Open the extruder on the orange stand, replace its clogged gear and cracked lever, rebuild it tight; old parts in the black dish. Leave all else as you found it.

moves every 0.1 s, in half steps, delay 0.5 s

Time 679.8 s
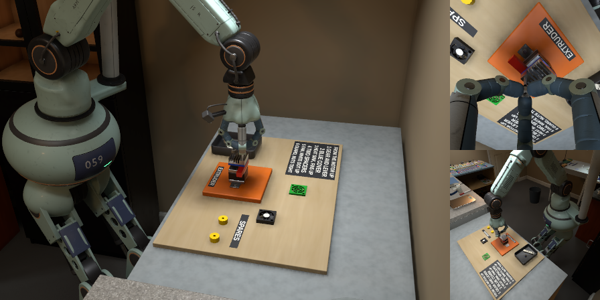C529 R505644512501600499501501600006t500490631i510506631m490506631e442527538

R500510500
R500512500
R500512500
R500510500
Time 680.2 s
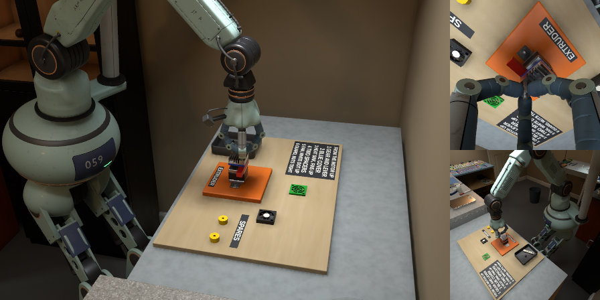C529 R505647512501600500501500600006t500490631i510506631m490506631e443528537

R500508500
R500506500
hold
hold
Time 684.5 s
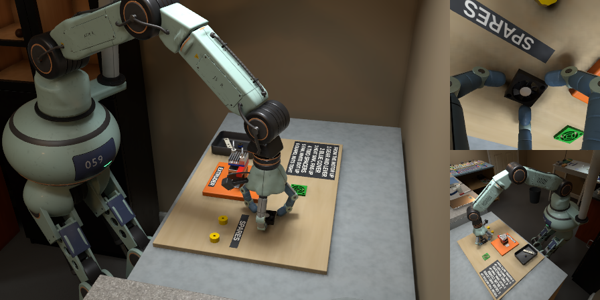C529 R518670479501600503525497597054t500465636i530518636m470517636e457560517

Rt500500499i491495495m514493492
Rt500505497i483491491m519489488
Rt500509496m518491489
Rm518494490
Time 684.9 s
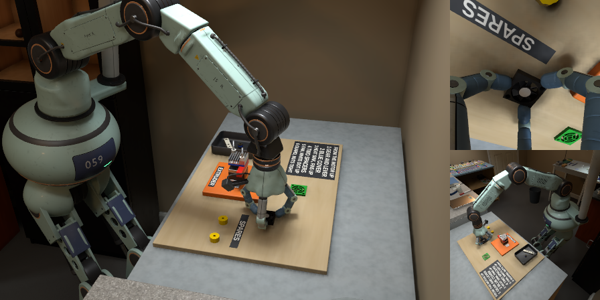C529 R518671479502600503525497597042t500474634i526515635m474514635e457560517

Rt500507497i482494491
R500492500t500506497
R500484500
R500476500m518496491
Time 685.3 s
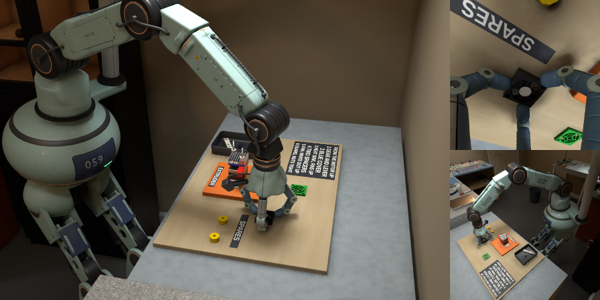C529 R518671479502600503525497597040t500473633i528513633m475510632e457560517

R500472500
R500482500
Ri481494491
hold
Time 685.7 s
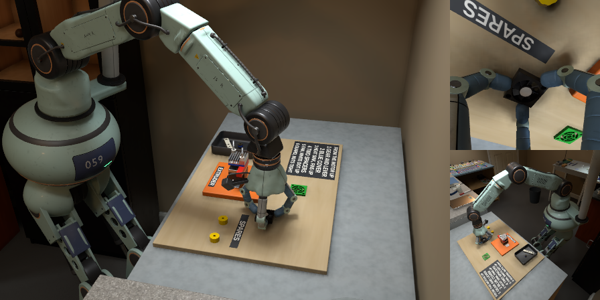C529 R518670479502600503525497597040t500474633i528513633m475510632e457560517

hold
R499484502
R498466506m519497491
R495448516
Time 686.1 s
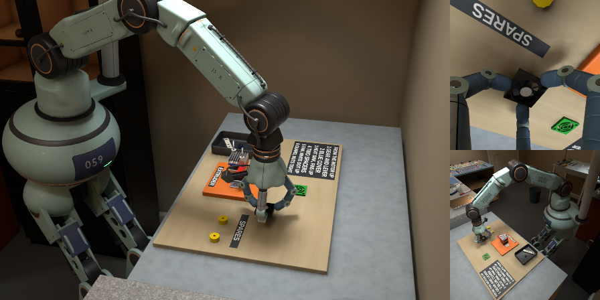C529 R518666479502600503525497597040t500474633i528513633m476510632e455557518

R490434527m519497490
R481426545502500501500
R474424559t500505498i480495490
R471432569502500501500
R470440578503500502500
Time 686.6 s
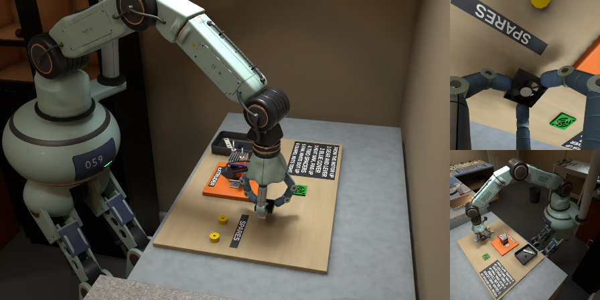C529 R518662480502600503525497597040t500474633i528513634m476510632e455555519

R466452583
R464464586m519497490
R469484580503500499500
R474502564
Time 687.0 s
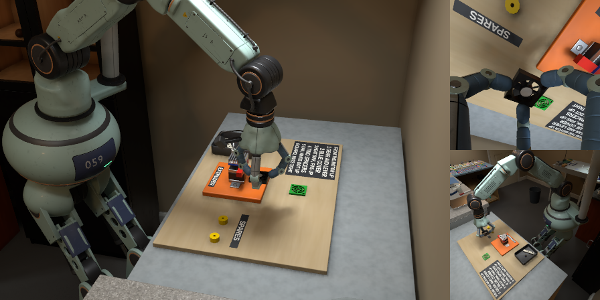C529 R514647489502600503525497597040t500474633i528513634m476511632e449540526

R485520538503500502500
R493526519
R497518508
R499506502t500504498i479494489
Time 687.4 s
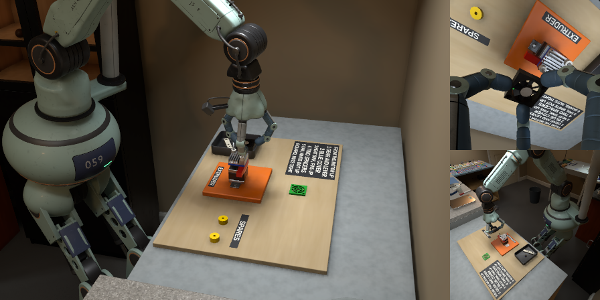C529 R507636507501600504525496597040t500474633i528513634m476511632e440527536

Rm520498490
Rt500504499
Ri480495490
R501504498501500498500
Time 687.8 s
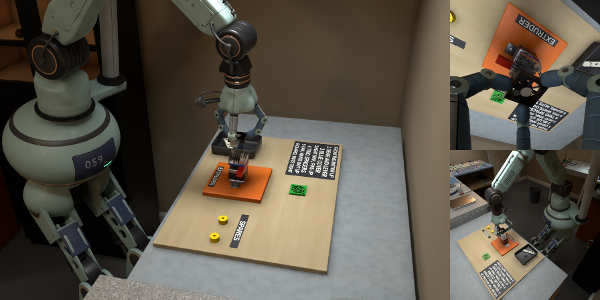C529 R503639517501600506525494597040t500474633i528513634m476511632e438524539

R501508498502502497500
R501510498
R500508500
R502506501
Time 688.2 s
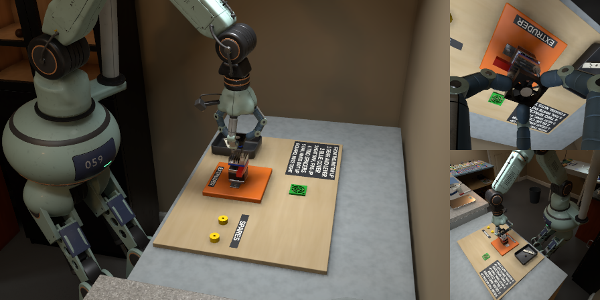C529 R503640517501600506525494597040t500474633i529513634m476511632e439524539

R500504500t500503498
R500504500
R500504500
Rt500503499
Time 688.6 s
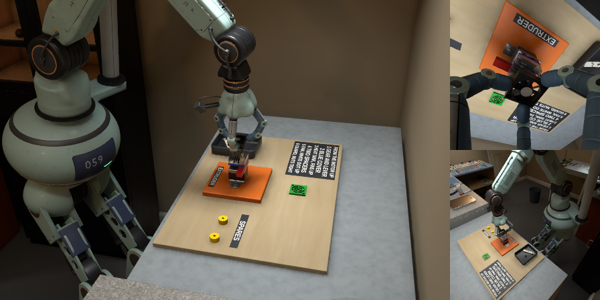C529 R503641517503600507526493596040t500474633i529513634m476511632e439525538

Ri479496489
hold
Rm520498490
hold
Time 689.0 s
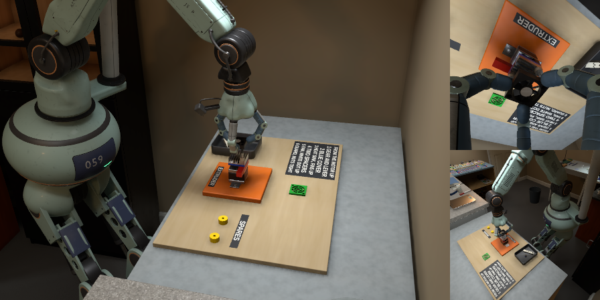C529 R503642517503600507526493596040t500474633i529513634m476511632e439525538

R500504500
R500510500502500501500
R500512500
R500512500
R500510500t500502499
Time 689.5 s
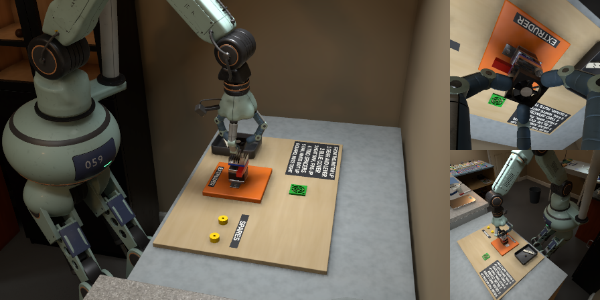C529 R504642517503600507526493596040t500474633i529513634m476511632e439525538

R500510500
R500512500m520499490
R500512500
R500510500
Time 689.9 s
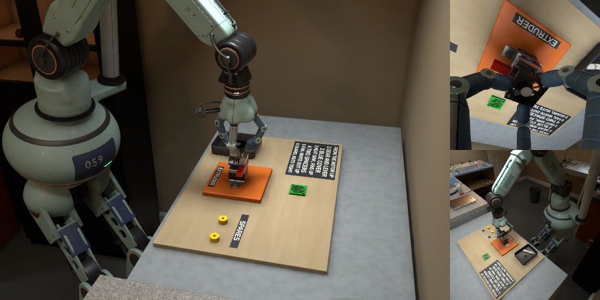C529 R504644517502600508526492596040t500474633i529513634m476511632e440526538

R500510500
hold
R500502500i479497489
hold
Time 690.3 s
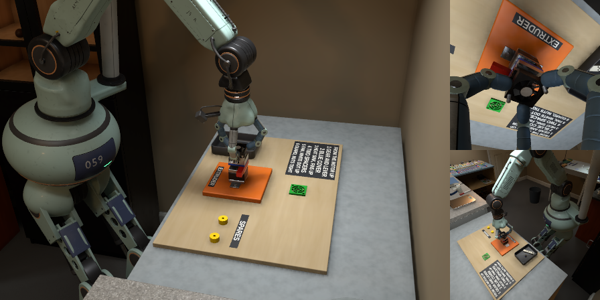C529 R504647517502600508526492596040t500474633i529513634m476511632e441527537

hold
Rt500501500
Rt500501499i488496495m511497495
Rt500501500i499500500m501500500
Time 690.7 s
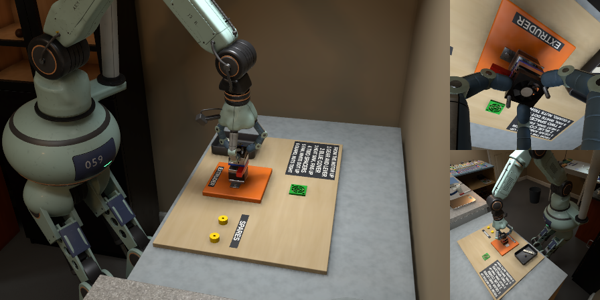C529 R504648517502600507526492596040t500474633i529513634m476512632e442528537

R499500502t500498500i502501503m498501500
Rt500496500i503502505m496502500
R500494500t500493503i505503508m493505504
R500478500t500493503i503504505
R501462498t500496502i499502499m497504503
R501450498i496500495
R511450498
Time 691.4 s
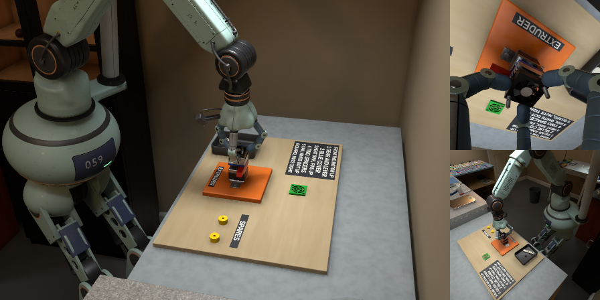C529 R503648517502600507526492596042t500473633i530514635m475512632e442528537

R533462493t500499500
R556484486497500501500
R578508478
R590528477497500501500
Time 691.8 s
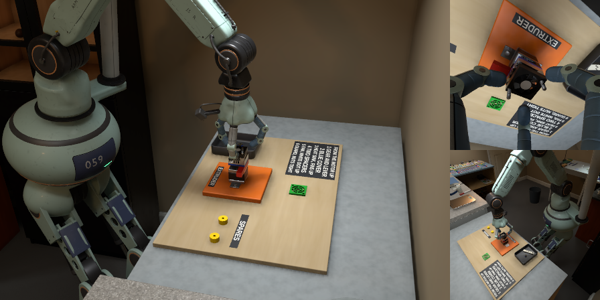C529 R504644517502600507526492596055t500466636i533518641m469517636e440526538

R589542478
R581554480497500498500
R574568480497500498500
R562576485
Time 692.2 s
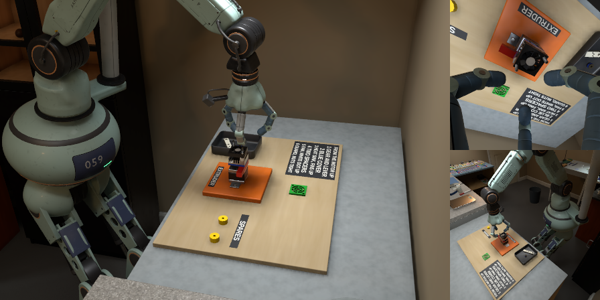C529 R510636515502600507526493596054t500465636i530517636m469517636e441526538

R545580488498500499500
R529570492
R512552496
R503532499498500499500
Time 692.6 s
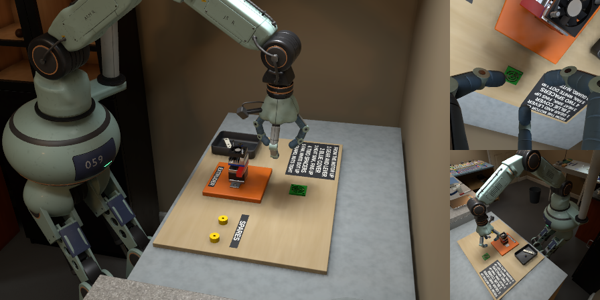C529 R529644510501600505526495596054t500465636i530517636m469517636e456543535

hold
R500504500
hold
hold
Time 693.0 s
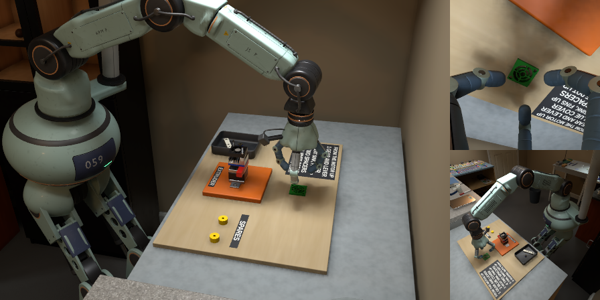C529 R540660507501600504526496597054t500465636i530517636m469517636e465561532

R500508500498500499500
R500516500499498497500
R500520500
R500518500
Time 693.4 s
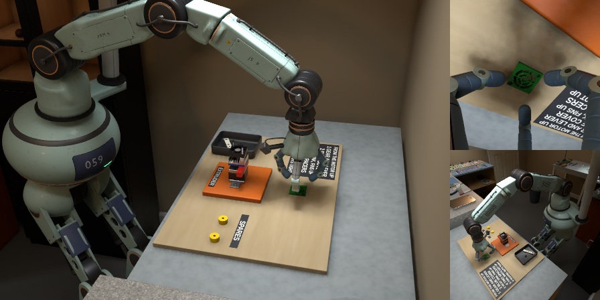C529 R540664507501600504526496597054t500465636i530517636m469517636e466564532

R500516500
R500514500
hold
hold
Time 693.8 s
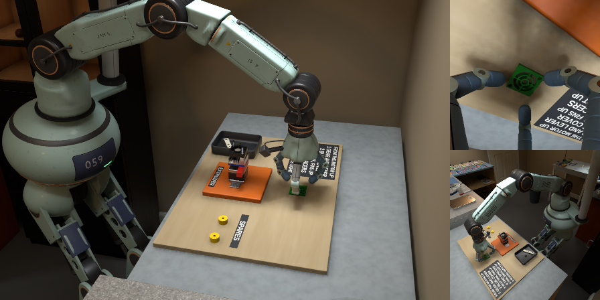C529 R540667507502600503525496597054t500465636i530517636m469517636e466564532

R500500500
hold
R500502500t500503498i495498496m505497496
R500506500t500512496i490495496m511494496
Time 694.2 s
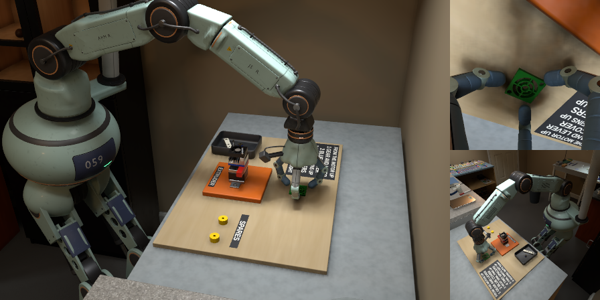C529 R540670507502600503525496597054t500465636i530517636m469517636e467566532

R500508500t500511497i490495497
Ri499499499m503499499
Rt500493502i497500498m503500498
Rt500497501i490496495m510496495
R500502500t500503498i484492491m515492491
Rt500509496i480490488m520491488
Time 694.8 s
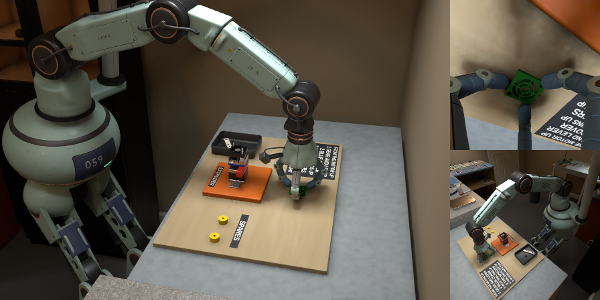C529 R540671507502600503525496597042t500472633i526514634m474514634e467567532

Rt500508497i480492489
Rm520493489
R500500500
R500494500
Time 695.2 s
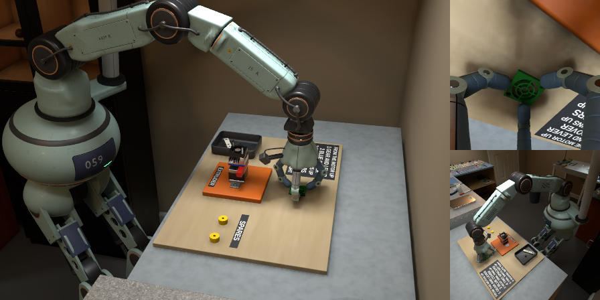C529 R540671507502600503525496597042t500472634i526513633m474512633e467567532

R500484500
R500476500
R500474500i480495489
R500482500
Rm520495489
hold
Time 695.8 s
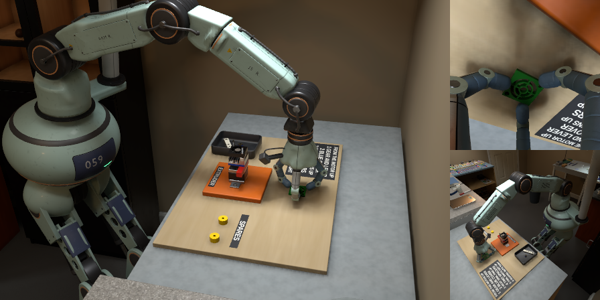C529 R540671507502600503525496597040t500473633i526511633m474511633e467567532

hold
R500486500
R494468501
R485448505497500501500
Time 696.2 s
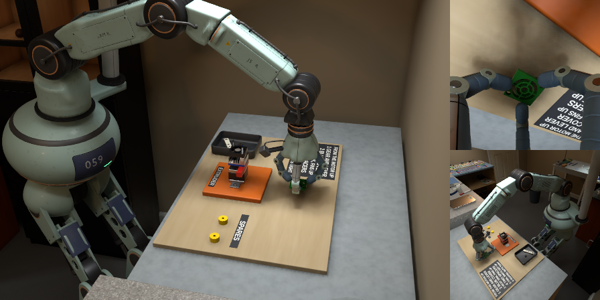C529 R540666507503600503525496597039t500474633i526510633m474510633e466564532

R474434507i479496489
R458426511
R443424516499502502500
R432432518497502501500
R422438522m521496489
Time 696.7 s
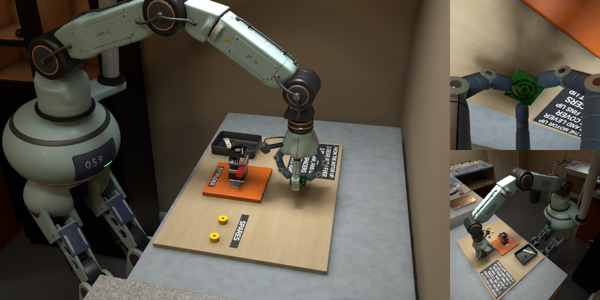C529 R540663507502600503525496597039t500474633i526510633m474511633e465561532

R415450522499500502500
R413462521
R422484519499502502500
R434502518
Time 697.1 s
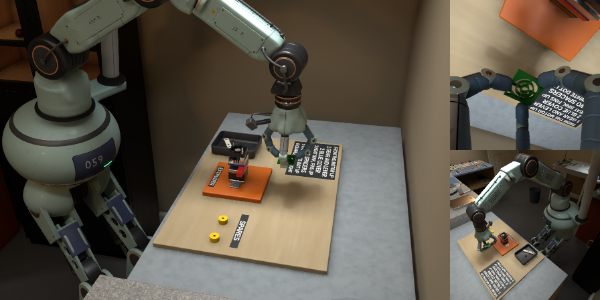C529 R531647510502600501526498597039t500474633i526511633m474511633e457544535

R459518512499500502500t500505498
R480526506
R494518501i478497489
hold
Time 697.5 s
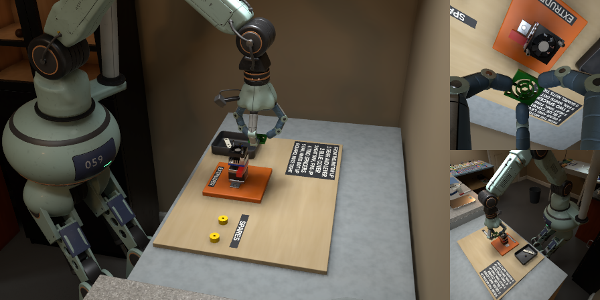C529 R513636514503600500526500597039t500474633i526511633m474511633e442527540

Ri478497488
Rt500504498
hold
R500502500501498498500m522496488
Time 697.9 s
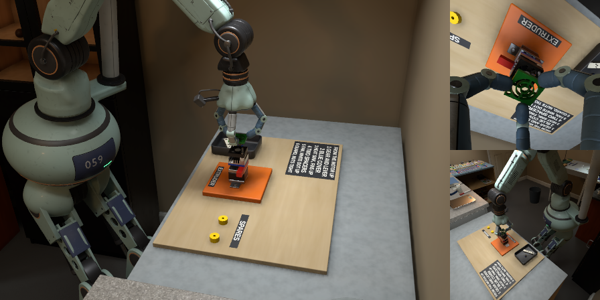C529 R503639517503600499527501596039t500474633i526511633m474511633e437522541

R498504499504498498500
R498506499
R500506500
R501506503
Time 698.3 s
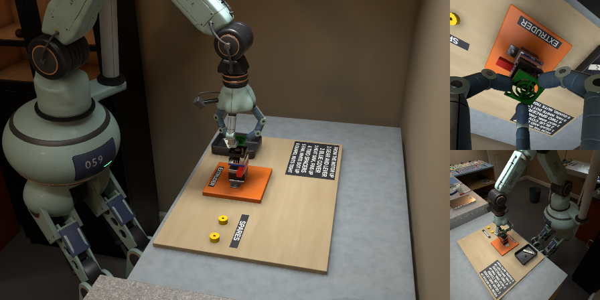C529 R503640517502600499526501596039t500475633i526511633m474511633e437523541

R499506502t500503498
R500506500
R500504500
R500504500m522497488
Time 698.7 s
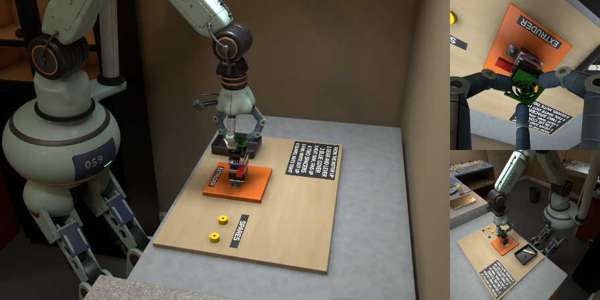C529 R503641517504600500526499597039t500475633i526511633m474511633e437523540

Rt500503499
hold
hold
R500502500
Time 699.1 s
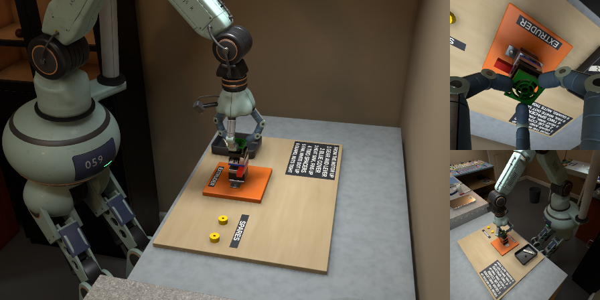C529 R503642517503600500526499597039t500475633i526511633m474511633e438523540

R500506500
R500510500
R500512500t500502499i478497488
R500510500
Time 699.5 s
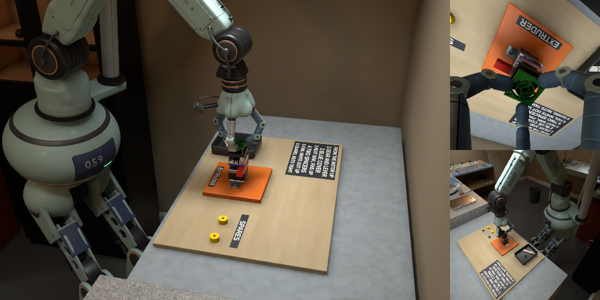C529 R503642517503600500526499597039t500475633i526511633m474511633e438523540

R500508500
R500506500m523497488
R500504500
hold
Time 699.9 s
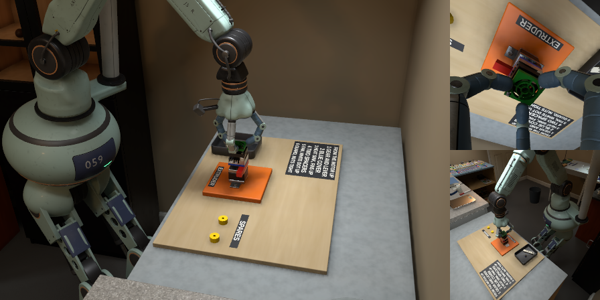C529 R503644517503600500526499597039t500475633i526511633m474511633e439524540

R500502500
Rm523498488
hold
hold
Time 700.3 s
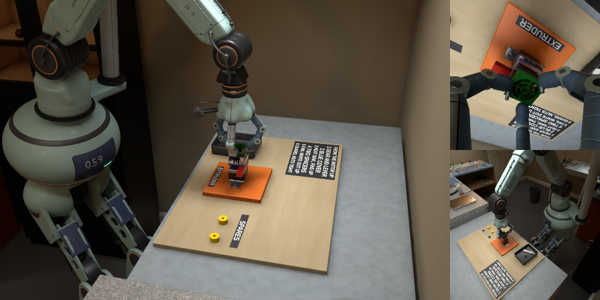C529 R503645517503600500526499597039t500475633i526511633m474511633e440525539

R500500500t500501500i489497495m511497495
Rt500499500i499500500m500499500
R500498500t500498500i502501500m498501500
Rt500496500i504503500m496503500
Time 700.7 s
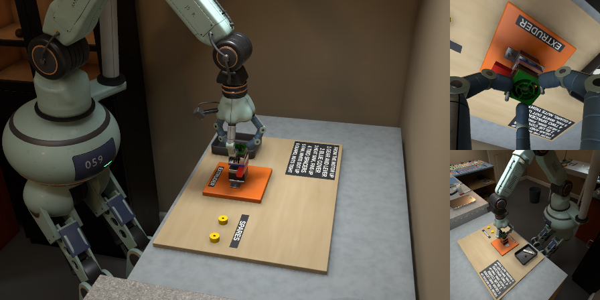C529 R503646517503600500526499597039t500475633i526511633m474511633e440525539

Rt500493502i506505503m494505503
Rt500493502i503504502m497505502
Ri501503502
Rt500498501m501502500
hold
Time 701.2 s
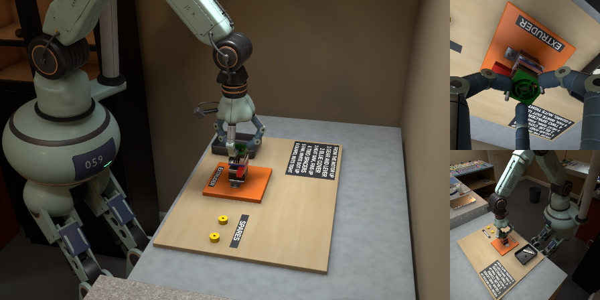C529 R503645517503600500526499597040t500474633i526511633m473511633e440525539

hold
R500494500
R500484500
R500470500
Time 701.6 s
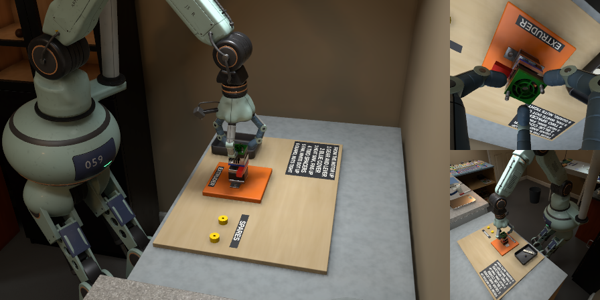C529 R503645517503600500526499597053t500466635i531516636m469516635e440525539

R500458500
R500458500
R500466500
R500478500
R500490500i499501500
